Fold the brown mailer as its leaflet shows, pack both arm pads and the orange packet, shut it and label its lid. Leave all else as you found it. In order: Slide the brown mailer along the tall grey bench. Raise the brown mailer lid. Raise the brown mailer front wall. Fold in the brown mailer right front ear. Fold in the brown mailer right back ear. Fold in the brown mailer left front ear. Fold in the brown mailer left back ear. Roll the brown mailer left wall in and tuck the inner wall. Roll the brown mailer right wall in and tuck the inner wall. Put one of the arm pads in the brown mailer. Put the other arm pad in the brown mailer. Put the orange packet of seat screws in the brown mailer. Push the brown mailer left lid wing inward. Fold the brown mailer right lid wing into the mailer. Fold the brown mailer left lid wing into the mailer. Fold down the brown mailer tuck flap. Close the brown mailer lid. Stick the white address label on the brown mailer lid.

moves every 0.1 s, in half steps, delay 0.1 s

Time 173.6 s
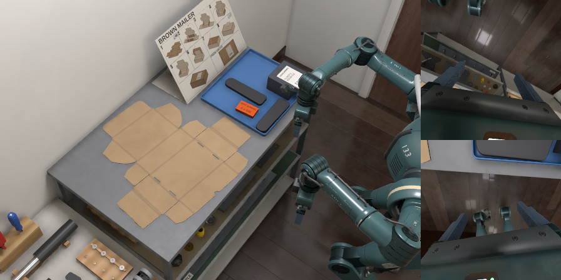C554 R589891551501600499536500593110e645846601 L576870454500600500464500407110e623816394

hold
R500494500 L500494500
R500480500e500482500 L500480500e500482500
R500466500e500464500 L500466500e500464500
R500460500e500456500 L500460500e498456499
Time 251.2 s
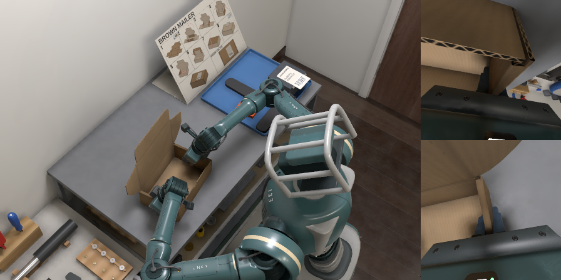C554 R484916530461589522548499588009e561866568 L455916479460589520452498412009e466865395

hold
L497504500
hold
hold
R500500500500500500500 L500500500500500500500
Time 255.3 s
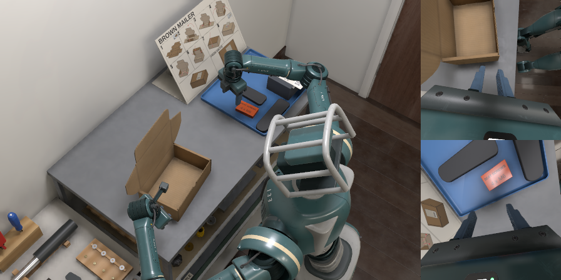C554 R528893587503600509556506418066e600855578 L467893460527586544573512433026e473863366

R536500573495584506500 L503496490506470477500
R536502573495584506500 L501498496502488491500
R533506570495584506500 L500500500500498497500
R533514568496582505500e514496499
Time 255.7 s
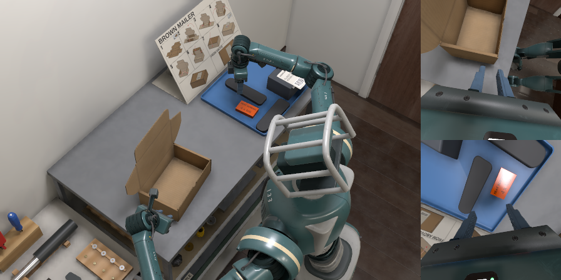C554 R536893602502600503499503400066e604855578 L468892457529579554588500452026e477863359

R529532560499578504500
R525546549500570503500
R516538528500546500500
R506516512
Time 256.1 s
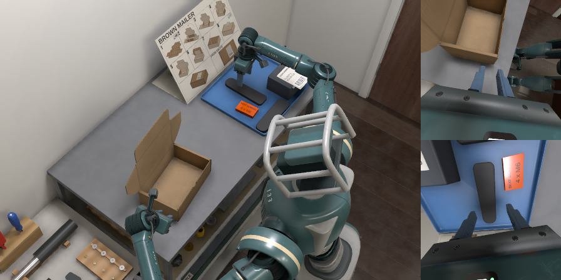C554 R542899615500600500445500416066e606855578 L468892457530579554588499452026e477863359

hold
hold
hold
hold
R500498497
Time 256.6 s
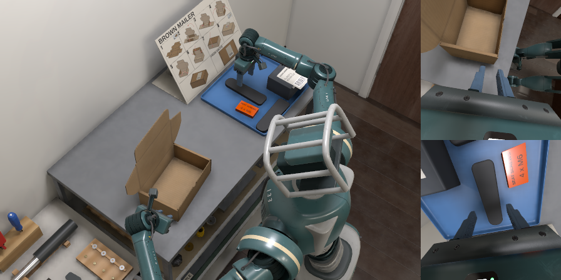C554 R542901616500600500439500421066e606856578 L468892457530579554588499452026e477863359

R500496497 L501500498
hold
hold
hold
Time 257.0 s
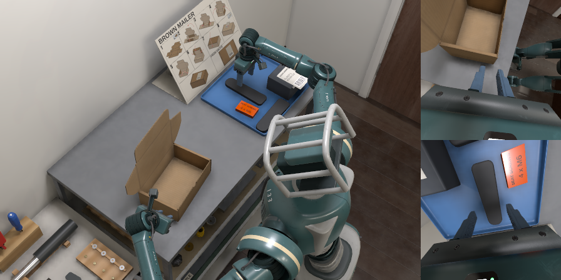C554 R542900616500600500439500421066e606856578 L468892457530579554588500452026e477863359

R503528497
R505554494
R505560494
R503550497
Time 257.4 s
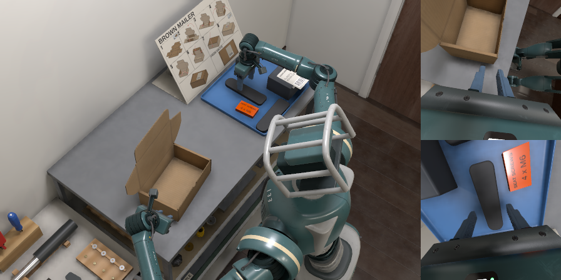C554 R543907615500600500439500421066e607857577 L468892457530579554588499452026e477863359

R500542500
R500538500
R500530500
R500524500
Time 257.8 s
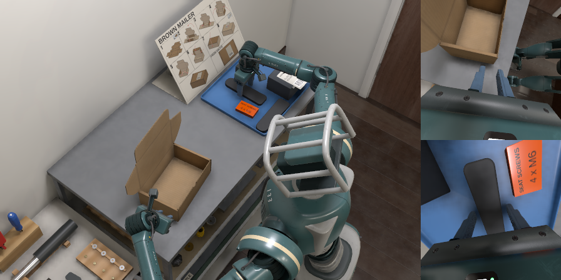C554 R543916615500600500439500421066e608859577 L468892457530579554588499452026e477863359

R500514500
hold
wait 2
R500500500500502500493
hold
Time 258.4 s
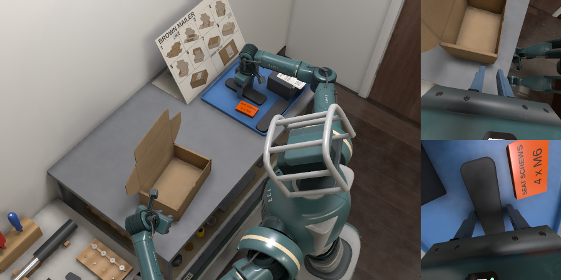C554 R543918615500600500439500421066e608860577 L468892457530579554588499452026e477863359

hold
R500500500500500500493
hold
R500500500500500500493
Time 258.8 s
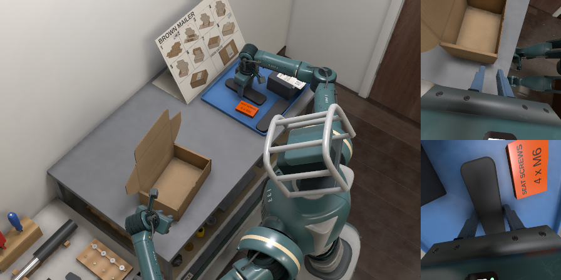C554 R543918615500600500438500421052e608860577 L468892457530579554588499452026e477863359

hold
hold
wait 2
R500472500
R498444499500498500500
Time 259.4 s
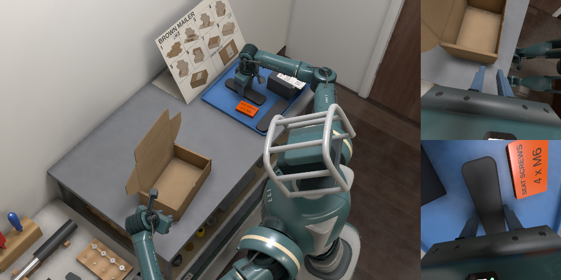C554 R543918615500600500438500421052e608860577 L468892457530579554588499452026e477863359

R497422495502496501500
R493420489500492500500
R488418477500482500500
R477424458500470500500
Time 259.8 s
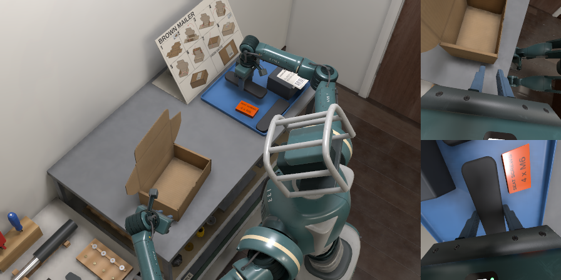C554 R543905614500600500441500420052e608857577 L468892457530579554588499452026e477863359

R463448431500452500500
R449476410498434499500
R444494398498424499500e472498503
R440498393498420499500e465500502
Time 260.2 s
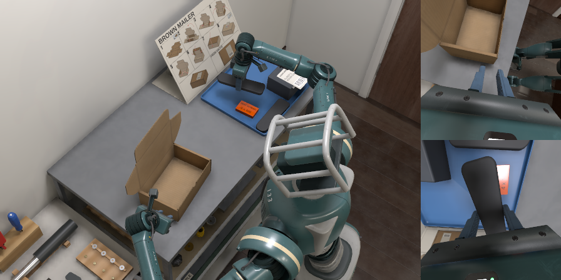C554 R536894601500600501470501405052e605855578 L468892457530579554588499452026e477863359

R440500390500418500500e452500502
R437500390500418500500e443506500
R437500390500420500500e437506498
R438500388498422499500e427504495
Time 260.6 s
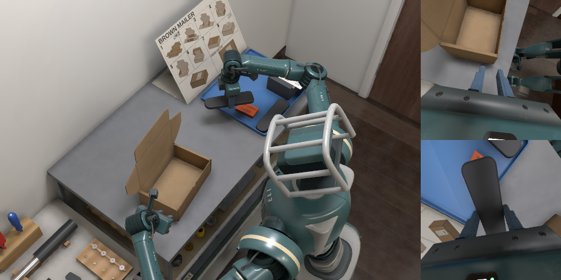C554 R523893578500600501528501404052e596856578 L468892457530579554588499452026e477863359

R439500391498426499500 Le500494497
R437500393500434500500
R439500391499450502500e414488479
R439502391499466502500e413482474
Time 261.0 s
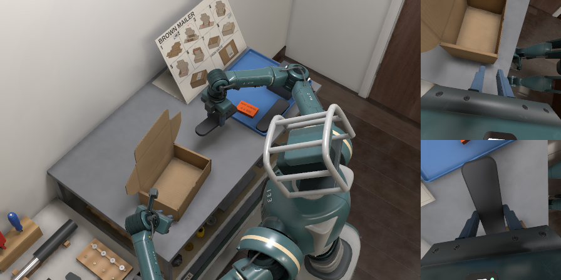C554 R510894555500600501574500432052e580856576 L468892457530579554588500452026e477862359

R437500393500478500500
R435502393500482500500
R439504397500486500500
R441504401499490502500
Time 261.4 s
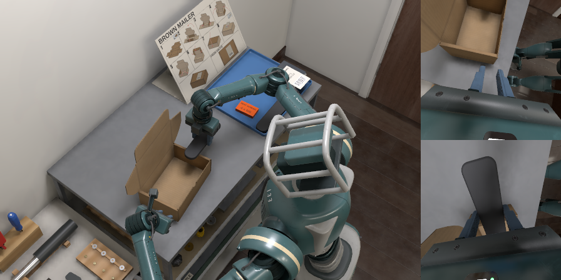C554 R497894532501600500586500448052e561854569 L468892457530579554588500452026e477862359

R444504403
R445506406
R447508406
R450506413
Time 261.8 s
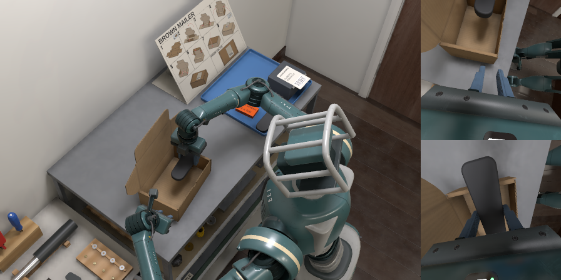C554 R485895512500600500588500452052e544854557 L468892457530579554588499452026e477862359

R467502445
R488500480
hold
hold
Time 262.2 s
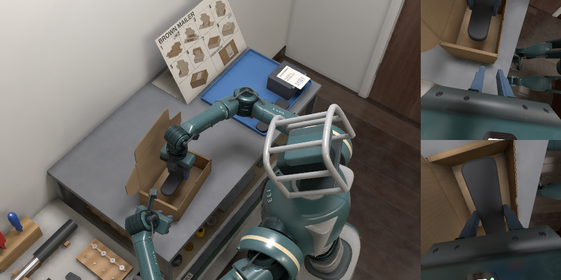C554 R478896500500600500588500452052e535853547 L468892457530579554588500452026e477862359

hold
hold
R500532500
R500562500
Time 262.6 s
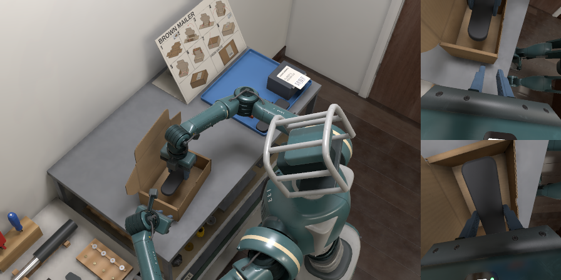C554 R478896500500600500588500452052e536854547 L468892457530579554588500452026e477862359

R501578498
R501574498
R502566501
R500550500
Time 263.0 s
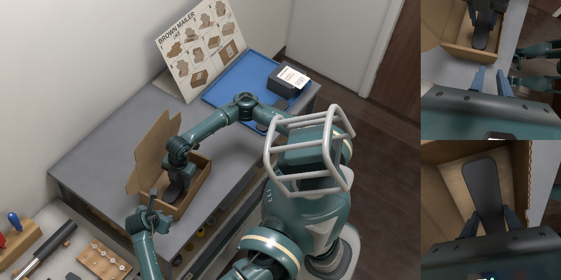C554 R479912500500600500588500452052e536861548 L468892457530579554588499452026e477862359

R500536500
R500524500
R500512500
R500504500
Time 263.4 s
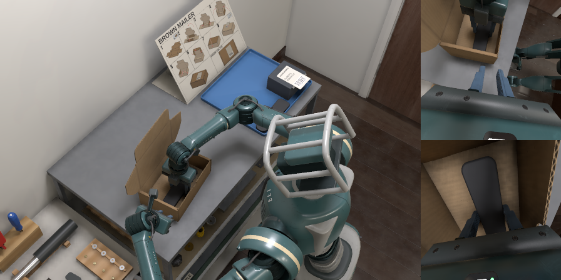C554 R479919500500600500588500452052e537865548 L468892457530579554588500452026e477862359

hold
hold
R500500500
hold
hold
hold
R500500500500500500514
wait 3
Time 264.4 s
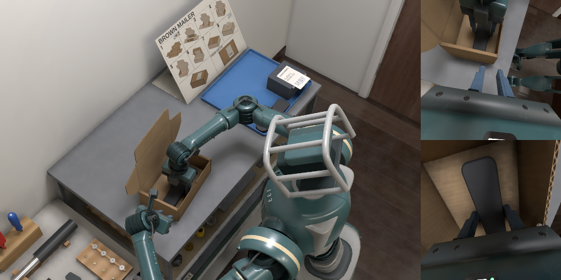C554 R479919500500600500588500452062e537865548 L468892457530579554588499452026e477862359

R500488500
R500460500
R500430500
R504414501
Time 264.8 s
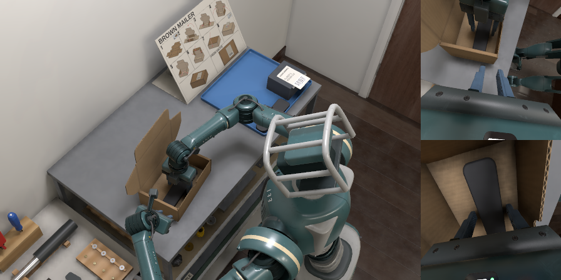C554 R479915500500600500588500452066e537863548 L468892457530579554588499452026e477862359

R511410506
R519414518
R531428538e528448533 Le500498500
R544458569501502498500e551458554
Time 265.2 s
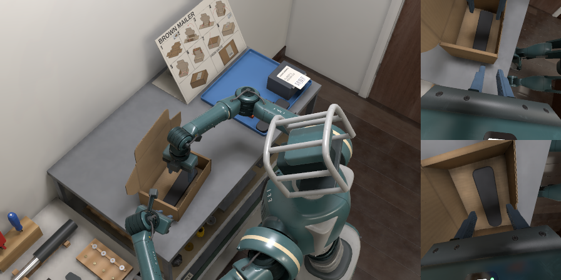C554 R481897501500600500588500452066e537854550 L468892457530579554588500452026e477862359

R555484594
R563498607500502500500
R564498608500502500500
R564502608
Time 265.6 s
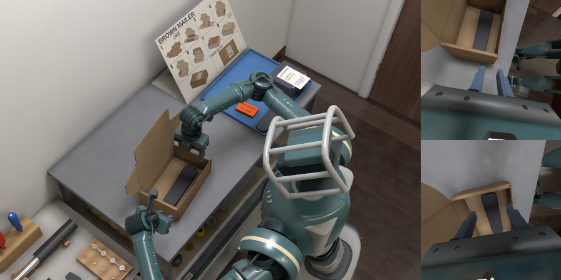C554 R491892519500600500587501451066e551849563 L468892457530579554588499452026e477863359

R564502608498502499500
R567502608
R572502602501504498500
R582500589501504498500e604500527
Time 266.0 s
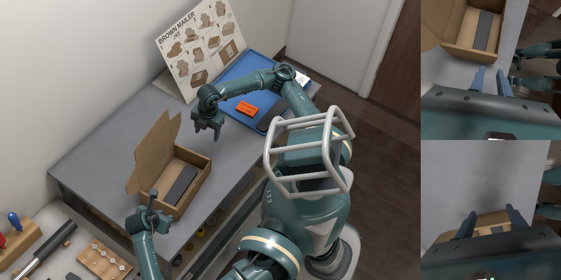C554 R505892542499600499587500450066e572851574 L468892457530579554588499452026e477863359

R595500574501506498500e613496519
R608502564500506500500
R614504553500506500500
R615500552500506500500
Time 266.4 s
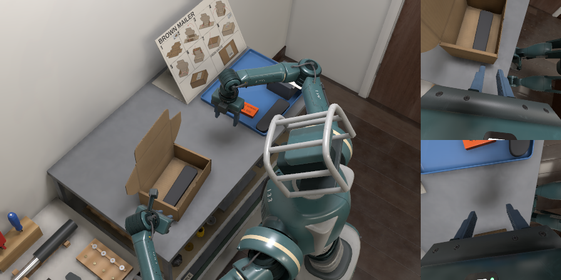C554 R524892558499600500585500447066e596851578 L468892457530579554588499452026e477862359

R616500550500508497500
R617502553500508497500
R612504552501508498500
R606508550500506500500
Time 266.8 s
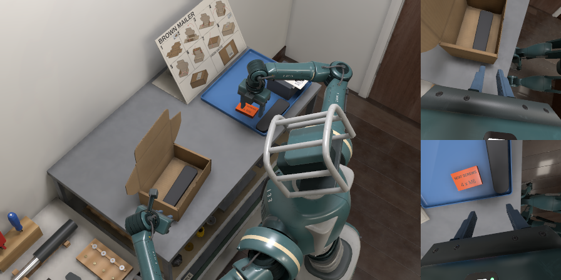C554 R548892569500600500582500443066e622851574 L468892457530579554588499452026e477862359

R590520547500506500500
R562540545
R535546536500504497500
R515530520
